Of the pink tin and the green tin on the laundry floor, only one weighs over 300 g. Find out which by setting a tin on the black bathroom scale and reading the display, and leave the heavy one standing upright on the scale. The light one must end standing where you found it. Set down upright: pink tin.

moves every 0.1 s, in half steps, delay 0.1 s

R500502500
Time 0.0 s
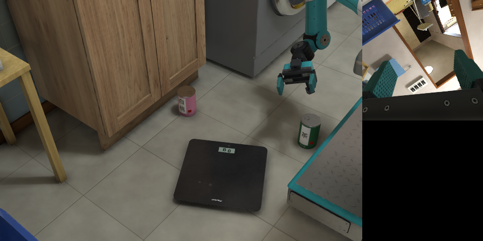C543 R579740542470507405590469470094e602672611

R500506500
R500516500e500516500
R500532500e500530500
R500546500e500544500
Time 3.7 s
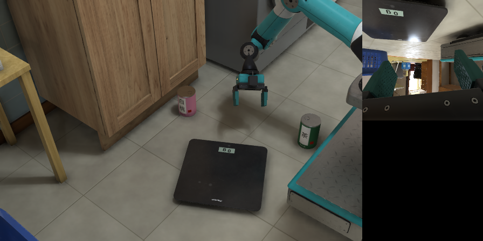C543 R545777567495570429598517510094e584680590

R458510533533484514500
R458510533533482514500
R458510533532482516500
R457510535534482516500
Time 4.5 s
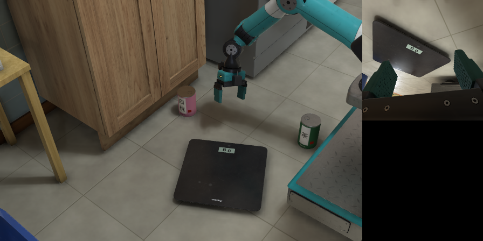C543 R528780581491594466586525545094e578675578

R453508537534482516500
R453508537534482516500
R453508535532482516500
R451508538532482516500
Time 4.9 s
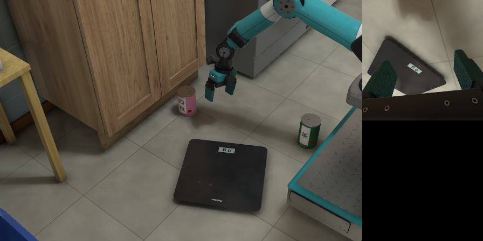C543 R519781588484597484577522559094e575676574

R449508538533482514500
R447506540534482516500
R445506540534482516500
R443506541532482516500
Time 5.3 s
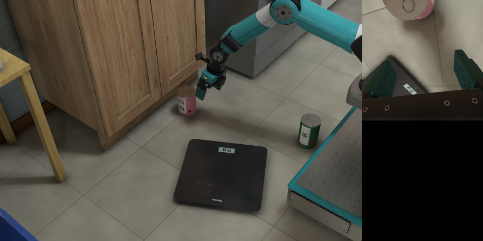C543 R507783597473596506565514575094e571680571

R443506541531484514500
R451506536525486513500
R460506527519488510500
R478506515511494505500
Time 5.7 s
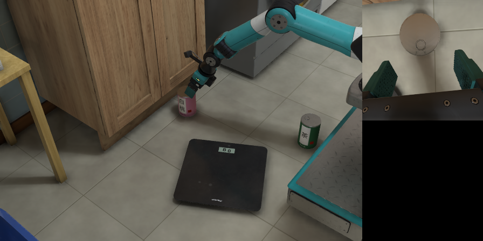C543 R496783605461590522554503584094e568687569

hold
hold
hold
hold
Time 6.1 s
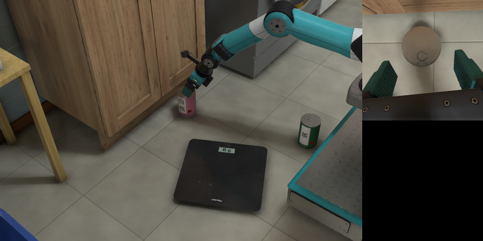C543 R493784607459587525552500585094e567689569

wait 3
R487524506
R474544513
R470560516
R470558516
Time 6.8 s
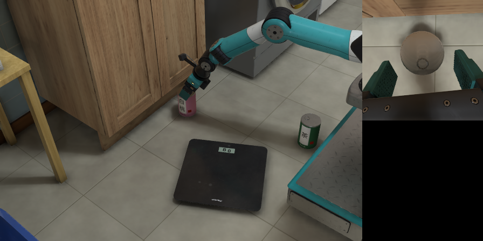C543 R491788608459588525552500585094e566695570

R478550513
R485536510
R489526507
R494520503
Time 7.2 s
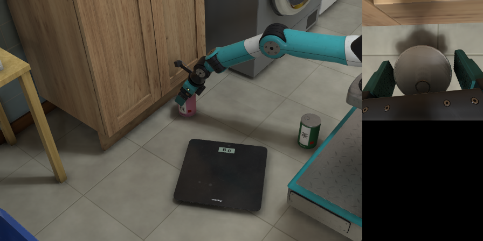C543 R485798611459588525552500585094e565711571

R496510502
hold
hold
R500500500500500500460
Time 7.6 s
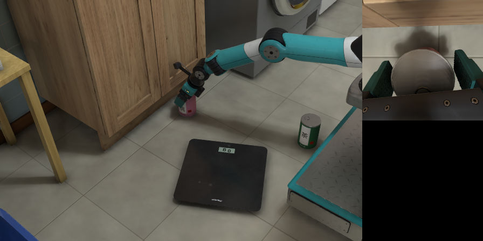C543 R485800611459588525552500585094e565715571

R500500500500500500460
R500502500500500500460
R500502500500500500490
R500500500500500500490
R500486500500500500490
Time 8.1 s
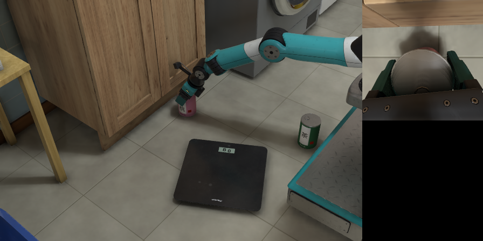C543 R485800611459588525552500585073e565715571

R500470500
R498452502
R500448500
R500464500
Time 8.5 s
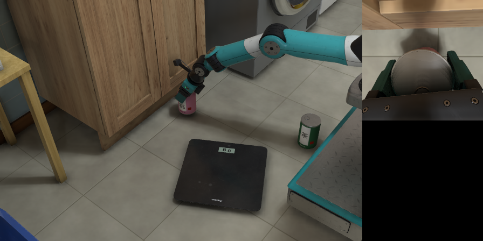C543 R485795611459588525552500585073e565709571

hold
hold
hold
R507494475500496500500
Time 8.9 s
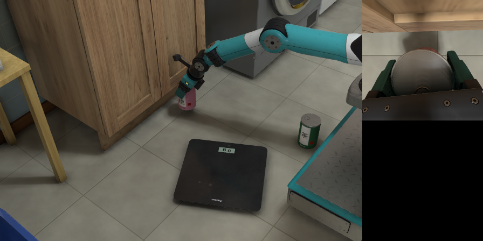C543 R485790611459588525552500585073e565705571

R517490446500490500500
R524486414500484500500
R532486399500480500500
R534484389500478500500
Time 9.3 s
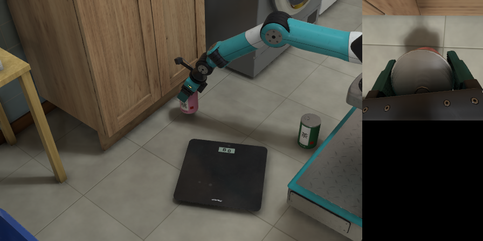C543 R487789604457587524548500588073e565696567

R534484385500474500500
R534488387498474500500
R536488385498472500500
R536490387500472498500
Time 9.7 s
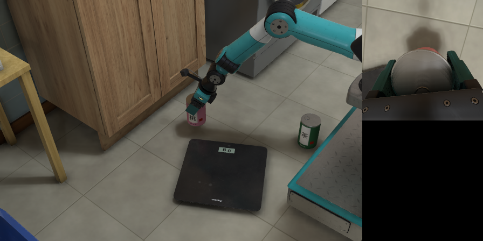C543 R495786579453587515531500595073e566682558

R534492387500472498500
R534496383500472500500
R536496385500472500500
R536500387500472500500
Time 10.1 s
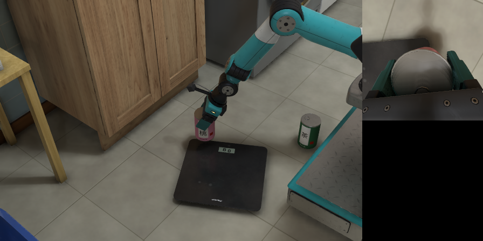C543 R502784555451587506511500599073e567674547

R536502385498474500500
R536506387500476500500
R536508389500478498500
R530518405500486498500
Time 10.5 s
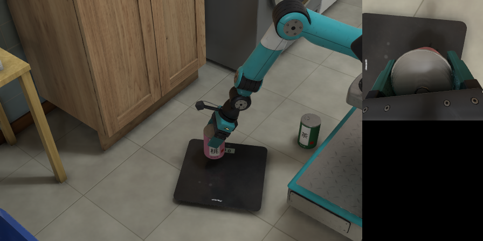C543 R510785532451587496493500600073e567671534

R523526424500492500500
R515532456
R508532481
R502526496
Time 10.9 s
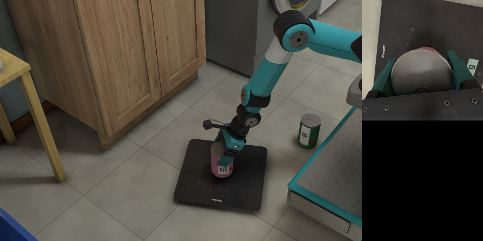C543 R515790516452587493485500599073e567673523

R500518500
R500508500
R500504500500500500521
hold
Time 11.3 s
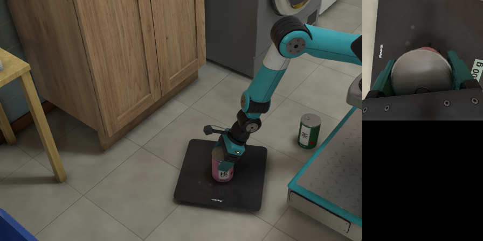C543 R515794515452587493485500599073e565677523

hold
hold
hold
hold
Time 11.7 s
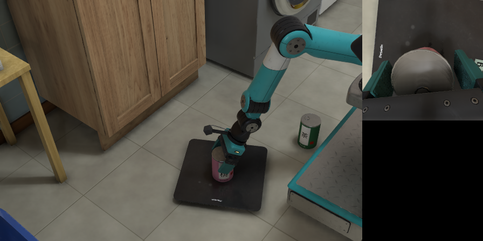C543 R515794515452587493485500599094e565677523

R518490502
R539476507
R561462509500500498500
R575456511
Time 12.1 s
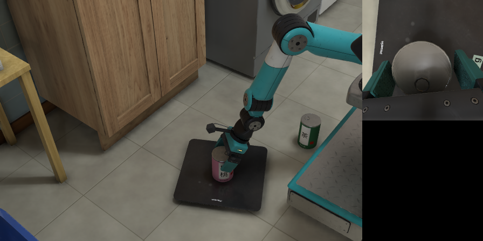C543 R519791516452587493485500599094e567674523

R583454512500500496500
R591456513501500494500
R591464513501500494500
R589472513
